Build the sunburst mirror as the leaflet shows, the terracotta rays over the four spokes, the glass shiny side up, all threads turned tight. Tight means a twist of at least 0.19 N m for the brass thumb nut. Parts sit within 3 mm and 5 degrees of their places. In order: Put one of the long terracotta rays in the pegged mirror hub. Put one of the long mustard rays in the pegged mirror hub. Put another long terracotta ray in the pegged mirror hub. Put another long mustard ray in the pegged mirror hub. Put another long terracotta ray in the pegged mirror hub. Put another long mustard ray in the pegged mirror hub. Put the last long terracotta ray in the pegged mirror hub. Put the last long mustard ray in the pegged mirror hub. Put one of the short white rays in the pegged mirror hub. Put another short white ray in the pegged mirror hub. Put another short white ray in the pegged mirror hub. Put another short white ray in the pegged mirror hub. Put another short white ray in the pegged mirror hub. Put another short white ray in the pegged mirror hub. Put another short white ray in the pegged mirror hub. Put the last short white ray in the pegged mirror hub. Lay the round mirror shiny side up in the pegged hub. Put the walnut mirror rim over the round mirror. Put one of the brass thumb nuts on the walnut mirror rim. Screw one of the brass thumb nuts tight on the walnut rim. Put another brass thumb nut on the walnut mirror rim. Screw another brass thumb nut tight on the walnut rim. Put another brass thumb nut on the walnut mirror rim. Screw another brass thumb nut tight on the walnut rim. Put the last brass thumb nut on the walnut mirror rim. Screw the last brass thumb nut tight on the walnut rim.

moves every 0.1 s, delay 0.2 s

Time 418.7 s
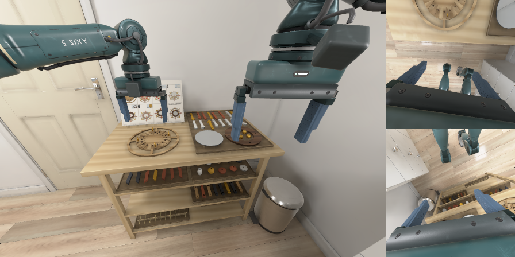C529 R533536301500600500400500503110e600494268 L461546343499600500600501496110e408505292 E503529

hold
B502499503
B506496510
B511493521
B517489531
B522486541
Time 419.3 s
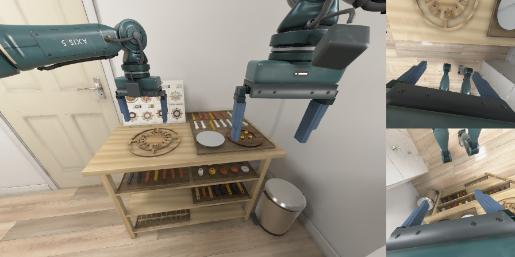C530 R535537302500600500400500503110e601494268 L462546344499600501600501496110e409505293 E503529

B527483550
B532481558
B536479564
B539477569
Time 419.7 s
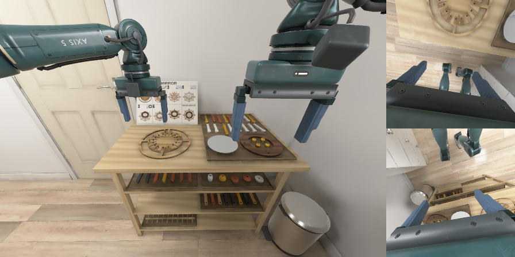C529 R532531304500600500400500500110e599489269 L458540344499600501600501499110e407500292 E503529

B541476573
B542475577
B543475578
B544475578
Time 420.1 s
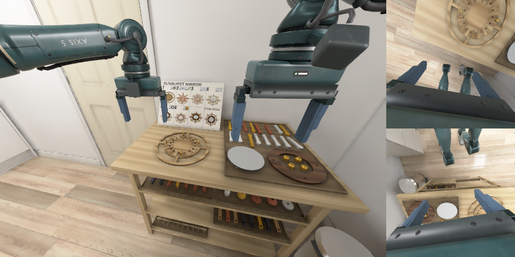C529 R536536306500600500400500500110e603493269 L462545345499600501600501500110e411505292 E503529

B543476577
B541477574
B538478570
B535479564
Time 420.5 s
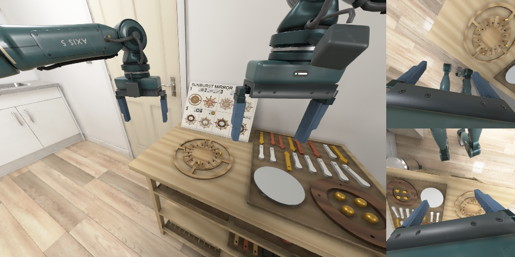C528 R532531303500600500400500502110e599488265 L459540344499600500600501498110e407499292 E503529

B532481557
B528483550
B522486541
B517489532
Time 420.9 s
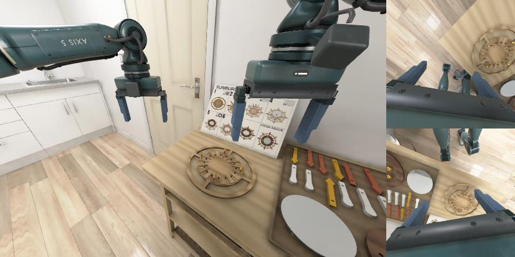C530 R533538303500600500400500501110e599495267 L459547343499600500600501498110e408506291 E503529

B512492522
B506496511
hold
hold
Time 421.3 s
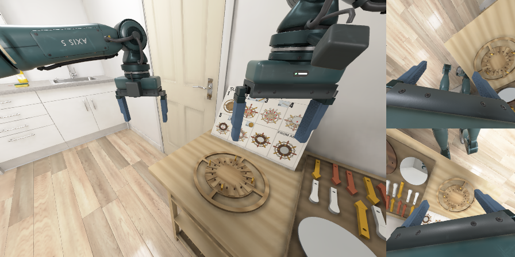C530 R535535304500600500400500503110e601492271 L462544346499600500600501497110e409503294 E503529

hold
hold
E498501
E481508
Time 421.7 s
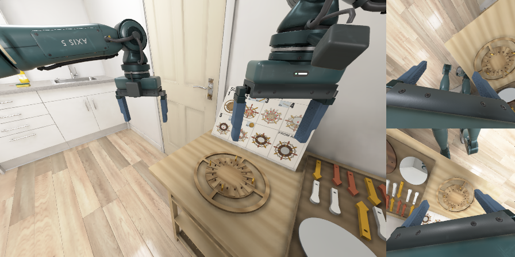C530 R535535304500600500400500503110e601492271 L462544346499600500600501496110e409503294 E503529

E452520
E418534
E393544
E385548
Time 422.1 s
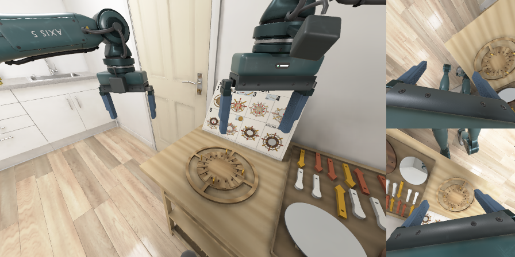C531 R530538306500600500400500496110e598496277 L454548343499600500600501503110e405507288 E496532

E395544
E422532
hold
hold
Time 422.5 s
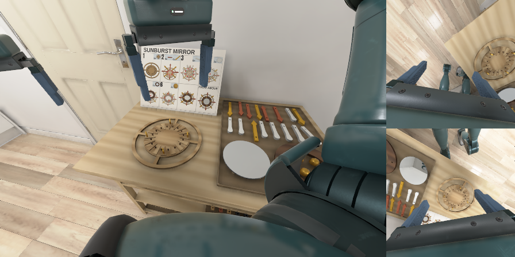C542 R491529310500600500412500452110e565487315 L407538309499600500588501548110e388498237 E469543

hold
hold
hold
hold
hold
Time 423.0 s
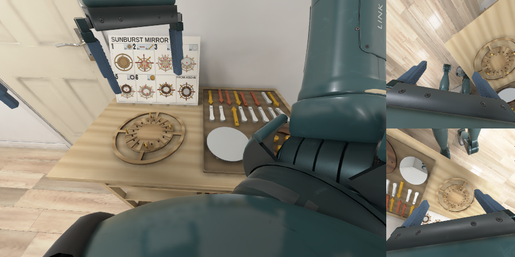C545 R479530312500600500421500439110e551487328 L396539298499600500579501561110e388498224 E463546

R505503503500503500460 L501502495500500500460
R511507507500507500460 L502505488500500500460
R520512513500515500460 L505509477500500500460
R528518518500523500460 L507513467500501499460
R535522522500531500460e539517501 L508516458500501499460
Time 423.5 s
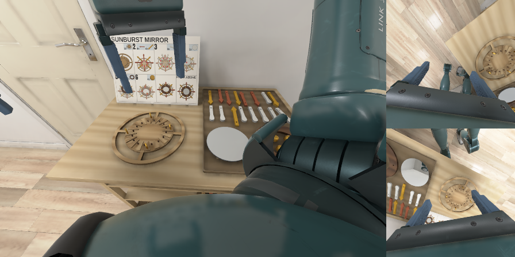C546 R482532314500600500416500445092e554488329 L397540294499600500579501561094e387499222 E463546

R537523525500537500460e541519498 L509518454500501499460
R535522525500540500460e537522498 L509519452499501499460
R531521525500540500467e532523498 L509519453499501499460
R528520525500540500500e527528501 L508517457499501500460
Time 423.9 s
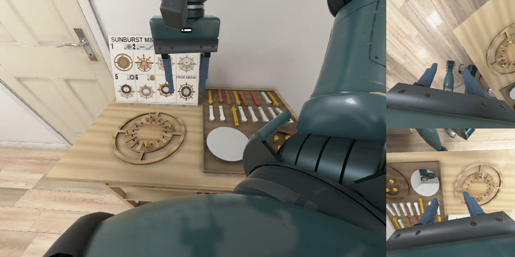C545 R497542324500600500400500492056e570496330 L400548275500600501580500560058e382503206 E463546

R526519525500540499500e523529502 L507515462499501500460
R524519526500540499500e520525500 L505511473499500499465
R521518526500540500500e516525500 L503507484
R520517527500541500500e514525500 L501503493
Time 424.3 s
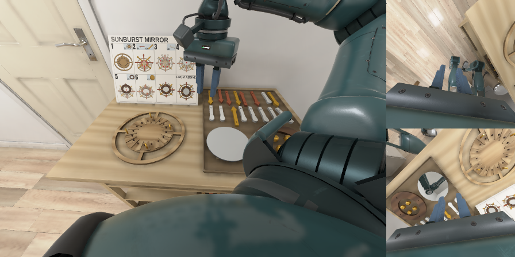C545 R509550335500600499414500551028e582508330 L403555258500600500581500559022e379511189 E463546

R519517528500541500500
R517516529500540500500
R515516529500540499500
R514516530500540499500
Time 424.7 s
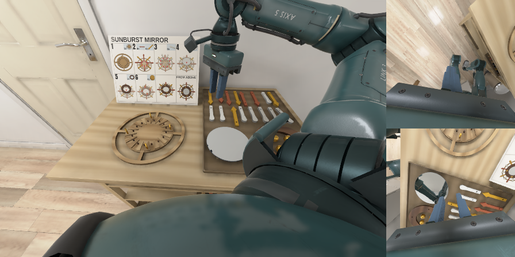C546 R518558347499600499460500592028e589519329 L404556255500600500581500559000e379513185 E463546

R513515531500540500500
R512515532501540500500
R510516533501540500500
R509515535500540500500
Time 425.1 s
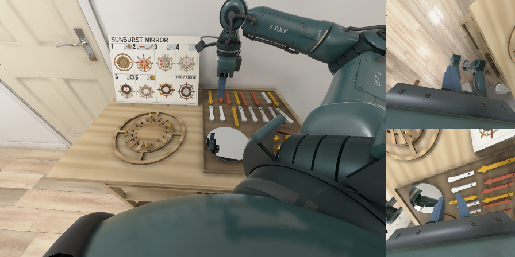C546 R524565361500600499521501598028e591524329 L404556255500600500581500559000e379513185 E463546

R509515537500540500500
R508516539500540500500
R508517541500540500500
R508518545500540500500e482502513
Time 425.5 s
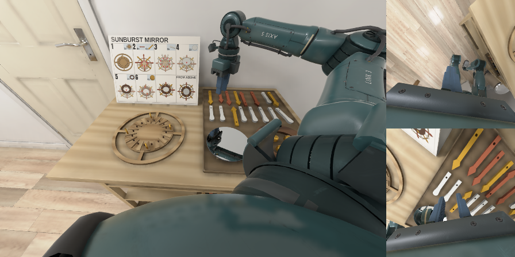C546 R529572376500600499573501568028e589525331 L404556255500600500581500559000e379513185 E463546

R509519547501539500500e479505515
R509519544501533500500e476500515
R507516539501525500500e474499515
R505511529500515500500
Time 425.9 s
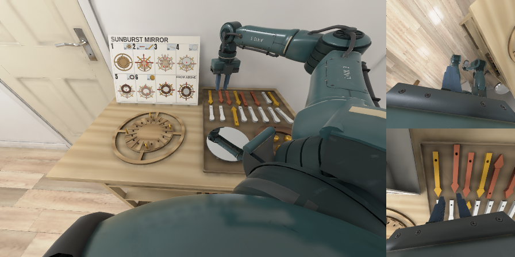C546 R533580396500600500599500515028e581525337 L404556255500600500581500559000e379513185 E463546

R503508519500506500500
R501504511501502500500
R500501505
R500500502
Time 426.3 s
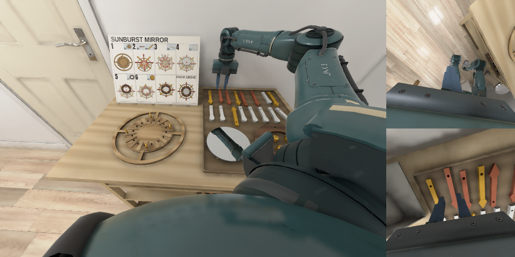C546 R535585407500600499600500495028e572525342 L404556255500600500581500559000e379513185 E463546

hold
hold
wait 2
R501507499500499500500
R502515499
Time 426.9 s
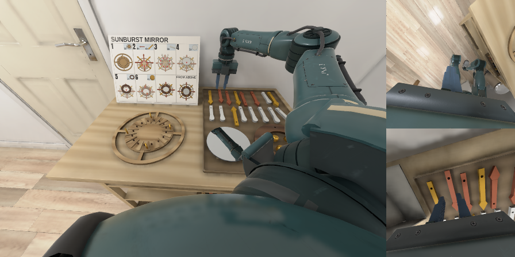C546 R535585408500600500600500495028e571525342 L404556255500600500581500559000e379513185 E463546

R503523499500499500500
R502525499500499500500
R501519499
R500510500500500500472
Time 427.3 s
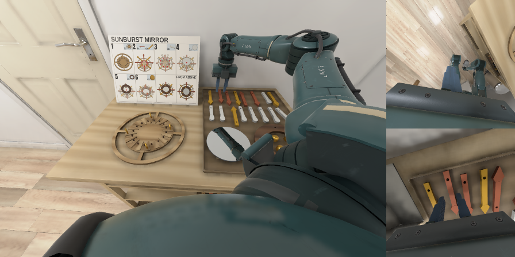C546 R536591408500600500600500496028e572527342 L404556255500600500581500559000e379513185 E463546

hold
hold
R500500500
hold
